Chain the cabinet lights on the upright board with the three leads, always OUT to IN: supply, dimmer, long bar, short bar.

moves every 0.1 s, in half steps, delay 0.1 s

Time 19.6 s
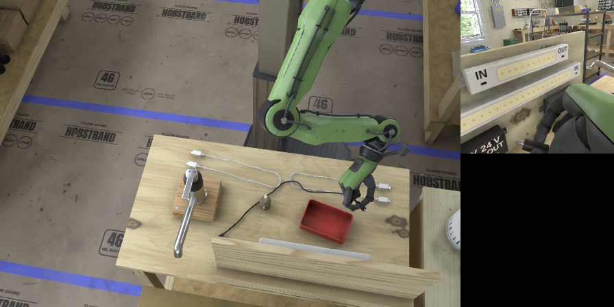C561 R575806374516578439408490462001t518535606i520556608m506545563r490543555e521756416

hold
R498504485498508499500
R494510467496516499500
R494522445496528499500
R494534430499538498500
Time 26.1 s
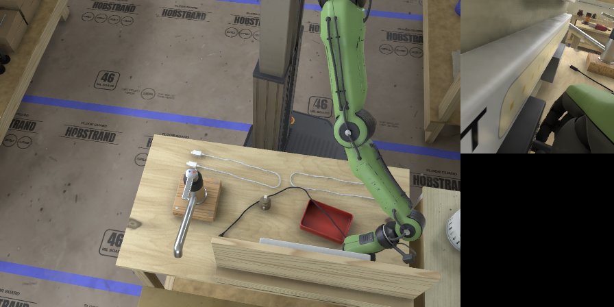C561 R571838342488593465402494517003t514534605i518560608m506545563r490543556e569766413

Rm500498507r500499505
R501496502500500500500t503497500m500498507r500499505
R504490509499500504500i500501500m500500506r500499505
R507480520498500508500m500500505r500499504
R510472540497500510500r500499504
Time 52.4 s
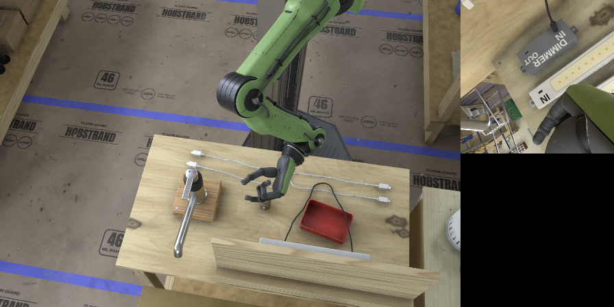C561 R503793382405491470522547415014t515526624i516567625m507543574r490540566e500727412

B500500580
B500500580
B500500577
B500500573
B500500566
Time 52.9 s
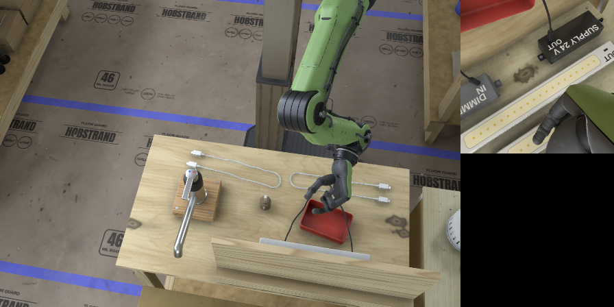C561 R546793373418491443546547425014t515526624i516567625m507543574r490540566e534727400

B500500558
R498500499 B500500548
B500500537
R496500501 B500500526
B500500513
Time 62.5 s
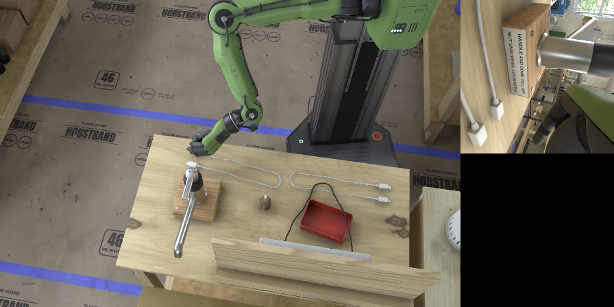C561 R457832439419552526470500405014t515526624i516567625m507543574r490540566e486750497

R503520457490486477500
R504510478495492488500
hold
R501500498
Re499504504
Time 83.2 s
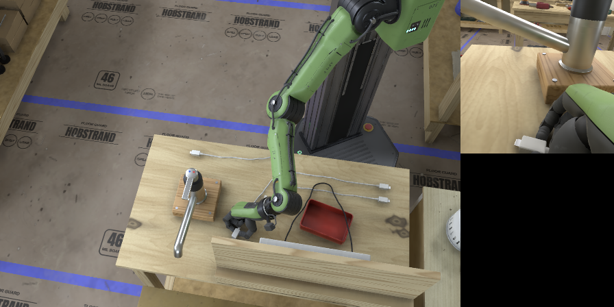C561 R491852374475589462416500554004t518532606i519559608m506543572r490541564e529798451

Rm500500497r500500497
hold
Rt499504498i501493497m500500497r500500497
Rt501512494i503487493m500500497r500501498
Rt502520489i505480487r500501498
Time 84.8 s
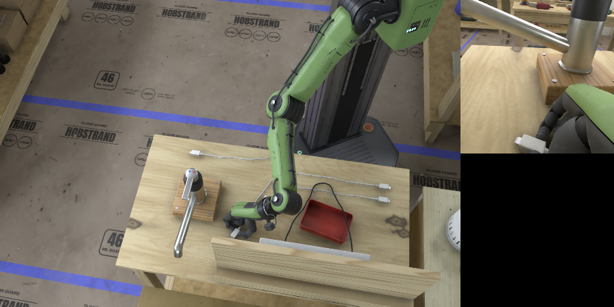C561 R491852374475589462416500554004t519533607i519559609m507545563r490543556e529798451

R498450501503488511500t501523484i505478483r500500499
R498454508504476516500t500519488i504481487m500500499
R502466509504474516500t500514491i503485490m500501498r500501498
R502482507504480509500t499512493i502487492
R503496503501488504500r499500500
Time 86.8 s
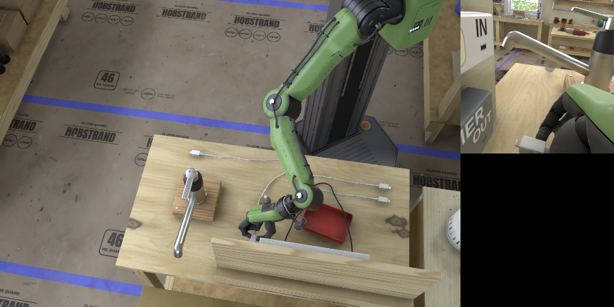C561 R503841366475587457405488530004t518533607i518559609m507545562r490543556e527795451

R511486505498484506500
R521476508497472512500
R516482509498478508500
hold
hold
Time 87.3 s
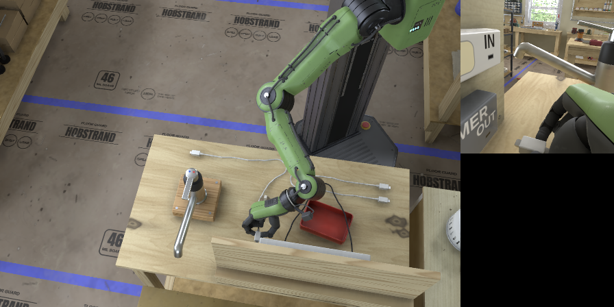C561 R506838367477585453403483518004t518533607i518559609m507545562r490543556e522793455

hold
hold
hold
hold
R502498501
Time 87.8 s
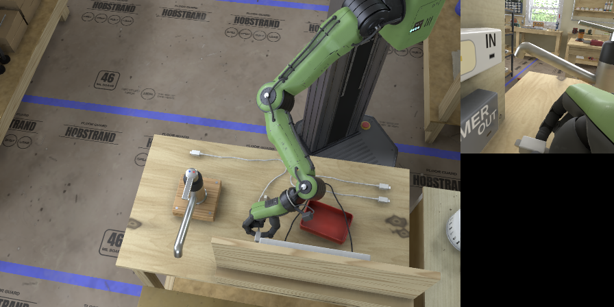C561 R506838366477585453403483518004t518533607i518559609m507545562r490543556e522793455

hold
hold
hold
R493500480499502496500t500510495i502488493
R488502460498502493500t500508496i502490494
R491502463498502493500
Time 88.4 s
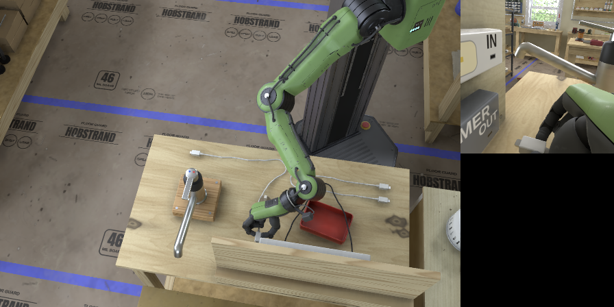C561 R506838365477585453403484518004t518532607i518559609m507545562r490543556e522793454

R495500478499500496500
Rt500507496i502491494
R500498500t500506497i501492495
hold
hold
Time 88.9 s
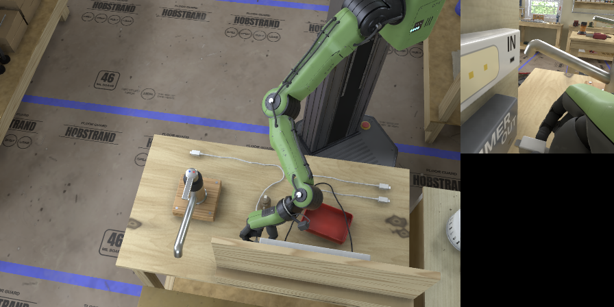C561 R505838360480586452403488519004t518532607i518559609m507545562r490543556e526794450

hold
hold
R499498496
R498498491
R498498491501500498500
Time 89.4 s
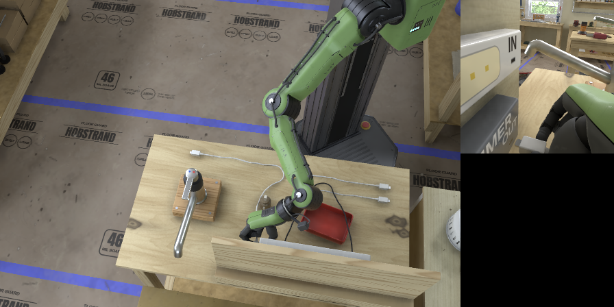C561 R505838359480586452402488518005t518532607i518559609m507545562r490543556e526794450

R498500493
R499500496
hold
R501498496
hold
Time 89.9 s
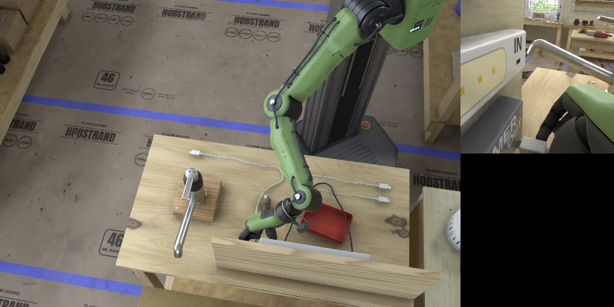C561 R504838358481586453402489519005t518532607i518559609m507545562r490543556e527794449

R499500496501502498500t501506497
R500500494501504498500t501507496i502490494
R499500496499504498500t501508496i502489494
Rt502510495i503488493
R499500498t502511494i503487492
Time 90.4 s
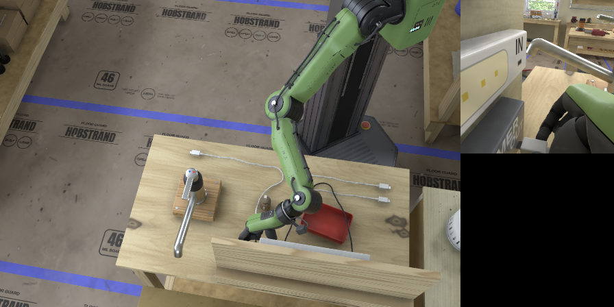C561 R504838357481586453403490521004t517533607i518559609m507545562r490543556e528794448

Rt503512494i503486491
hold
hold
Ri503486492
hold
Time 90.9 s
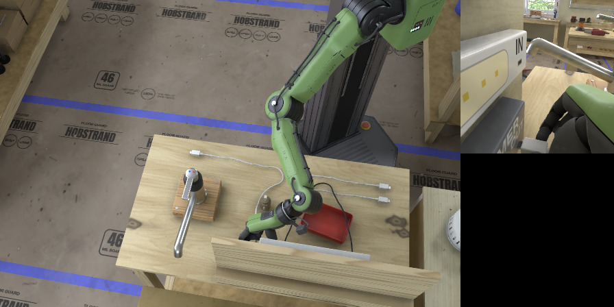C561 R504838357481586453403490521004t517532607i518559609m507545562r490543556e528794448

Rt503515492i504484490m500500501
Rt504524485i506477483r500500501
Rt505529480i507473477
R499500496t505529479
R499500496501502498500t505530479i507472477
Rr500500499
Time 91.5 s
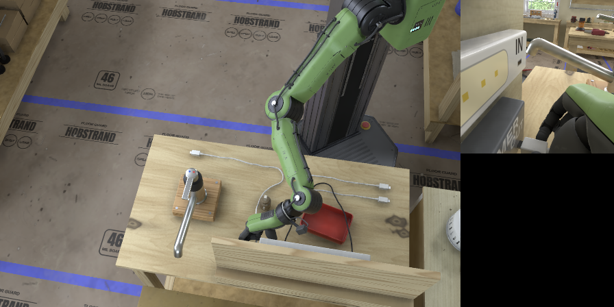C561 R504838357481586453403490521004t518533607i518559608m507545563r490543556e528794448

R500500494501504498500i507472476
R500500492499506496500
R501498490497508495500
R499498487498510493500
R498498483498512493500
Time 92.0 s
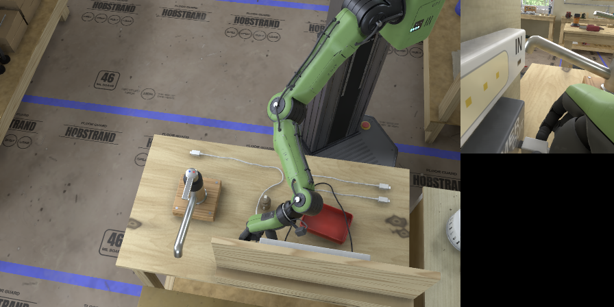C561 R504838357481586453404493525004t517533607i518560609m507545563r490543555e529794446

hold
hold
hold
hold
hold
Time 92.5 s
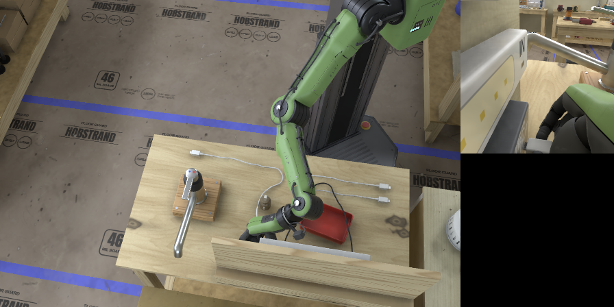C561 R505838355482586453405496530004t516534607i518560609m507545563r490543555e532794444

R500502494499504498500
R498502491499508496500
R499500489499508496500
R499500489499506496500
R497500489
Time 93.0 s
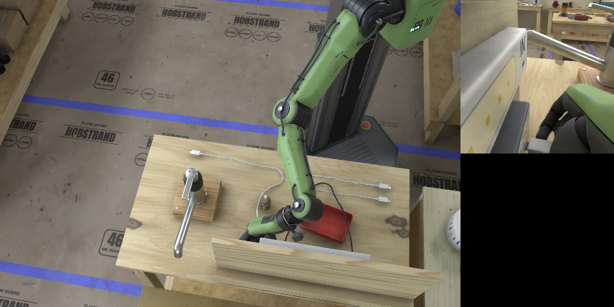C561 R505838354482587453406498533004t516534607i518560609m507545563r490543555e533794442

R497500489499502498500
hold
hold
hold
R495498495503490505500
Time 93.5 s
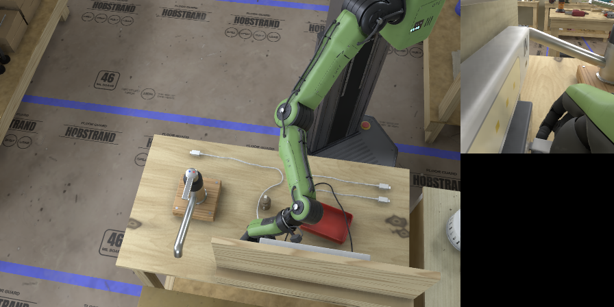C561 R505838353483587453407501536004t516534606i518560609m507545563r490543555e534794441

R495500497504478509500t504523485i505476483
R494500498505472512500t501508496i501491496
R496500499505474512500t500499500i500501500
R498502499504484507500t500498500i500502500
Rt500496500i500504500
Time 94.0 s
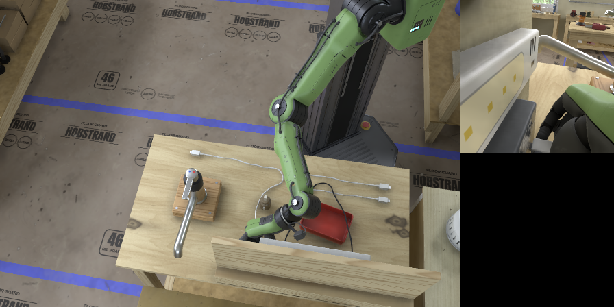C561 R504838354484587453402493520004t516534606i518560609m507545563r490543555e530794445

R500502500t500495501i499504500
Rt501492500i499508499m500499505r500498504
R501500502t501495500i499505499m500500506r500499505
R500498506499500502500i500503499m500500506r500500506
R504496518499500504500t501500500m500500506r500499506
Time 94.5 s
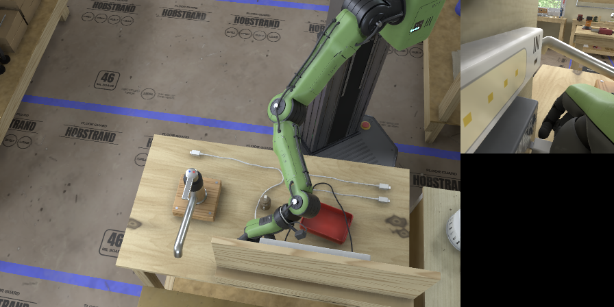C561 R504839353484587453402491517015t516526607i517567609m507544566r490542557e530794446

R506496531498502506500m500499505r500499505
R506496524r500498504
hold
R500498500500500500500
R501500498
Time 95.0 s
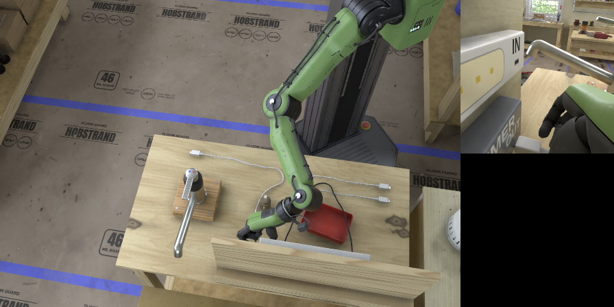C561 R505838358481586452402488518016t517525607i517569608m507544574r490540566e526794449

hold
hold
R499508498501500498500m500500501
R496514493t500504500i500496500
R496510493501498498500t501505500i501495500
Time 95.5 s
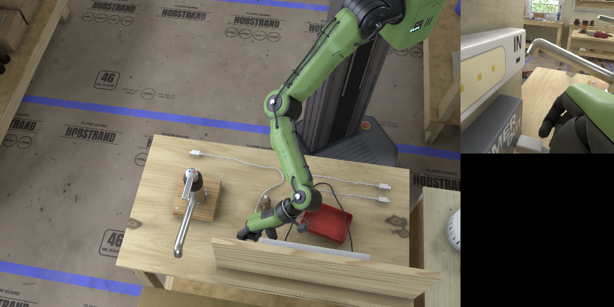C561 R504839358481586453402489518016t517525607i517568608m507544574r490540566e527794449

R499504498i501495500
R502500501500500500500t500503500i500495500
Ri500495500
Rt500502500i501495500
R500500500t500502500i501495500
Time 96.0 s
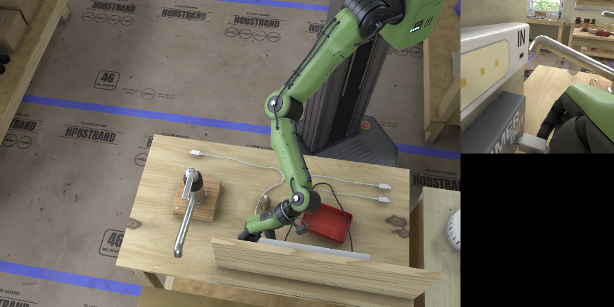C561 R504840357482586453402490518007t517531607i518561608m507544574r490540566e527794449

Ri500499500
Rt500501498i500498498m500500499r500500499
Rt501503498i501496497m500500497r500500497
hold
Rt501504499i501495499m500500497r500500497
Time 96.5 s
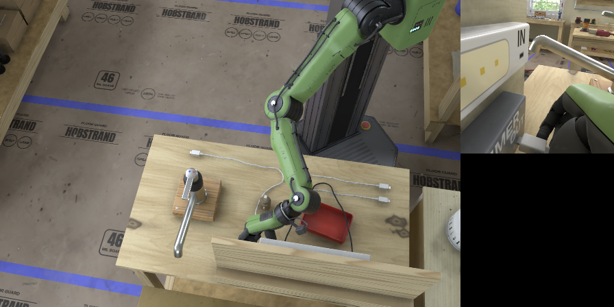C561 R504840357482586453402490518005t518532606i518559608m507544573r490540565e527794449

Rt500503499m500500497r500500497
Ri500495498m500500497
Rm500500497r500500497
hold
Rm500500497r500501498
hold
R499500498
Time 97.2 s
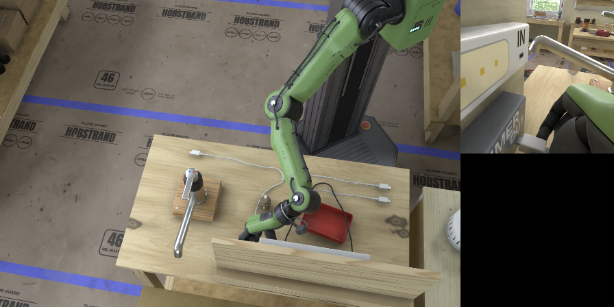C561 R504840357482586453402490518004t518532607i518559608m507544567r490540559e527794449

Rm500501498r500501499
hold
hold
Rt501509495i502490494m500500501
Rt503517490i504483489r500500501
Rt503523485i505478484r500501500
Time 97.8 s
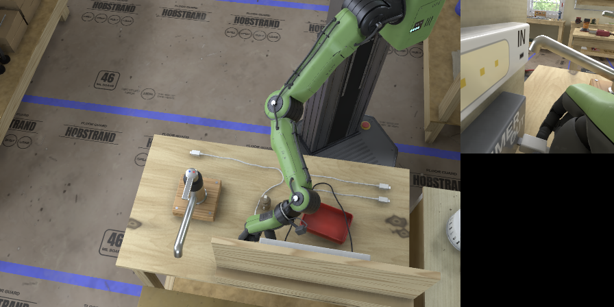C561 R504840357482586453402490518004t517533607i518559608m507545564r490542558e527794448

Rt504523485m500500499r500501499
Rt504524485i506476483m500500498r500501498
hold
R501498498
R502494494
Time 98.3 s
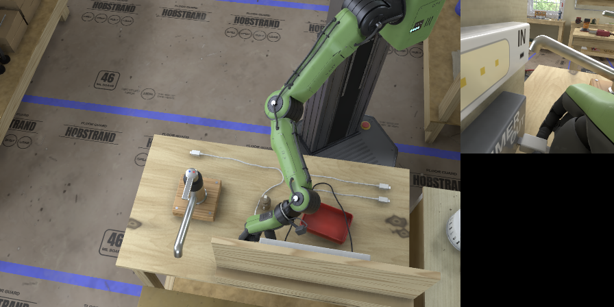C561 R504840357482586453402490518003t517533606i518558608m507545564r490543557e527794448

R503490490501500498500
R504490486499504496500
R503490482498508493500
R501492480496510493500
R502492478496510493500
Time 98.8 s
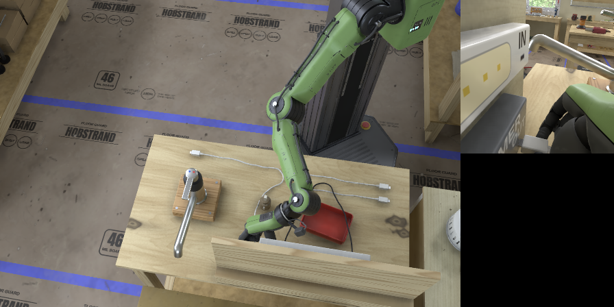C561 R504839356483587454403492521003t515534606i518558609m507545563r490543556e529794446

R502492478496510493500
R499494481498510493500
R500492485t507524485i506475482m500501499
R501492488499502498500
hold
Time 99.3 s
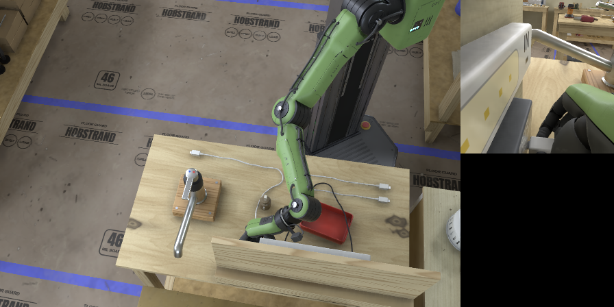C561 R504839354483587453405497530001t513535605i518558608m507545563r490543556e533794442

hold
R502492492501492502500
R503494490503486505500t508522486i506476483
R502494492502484507500t507516491i504483488m500499503r500499502
R503494495502486507500t505503499i501497496m500499506r500498506
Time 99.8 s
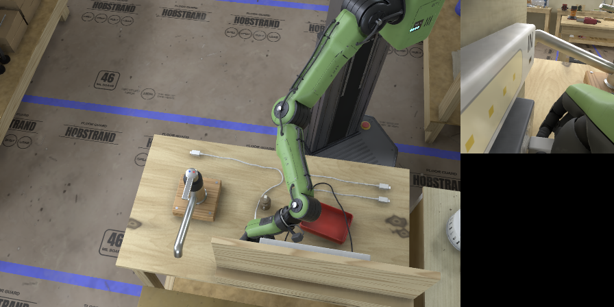C561 R504839354484587454404496527002t513535605i518558608m507546562r490543556e532794443

R503494495503490505500t503492502i499508499m500498509r500498508
Rt503490502i499510499m500500506r500498507
R501496496t502489502i499509499m499500504r500499505
R500500500500500500500t501495500m499500504r500500502
R499500502t500499499i500501500m499500504
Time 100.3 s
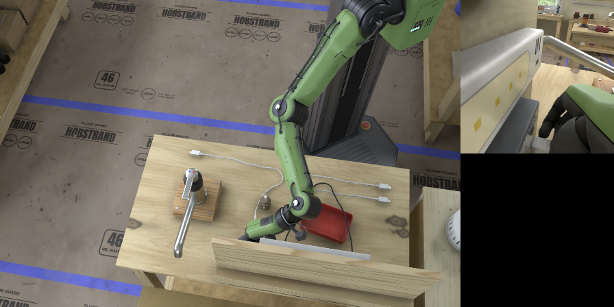C561 R505838353484587454402493520015t517526607i517568607m507544571r490540565e531794444

R501498504t500501499i500499501m500500505
R503486513501502504500m500500504
R506474524500504508500
R517466546497512510500t500501500i500499500m500500499
R534470565494520507500
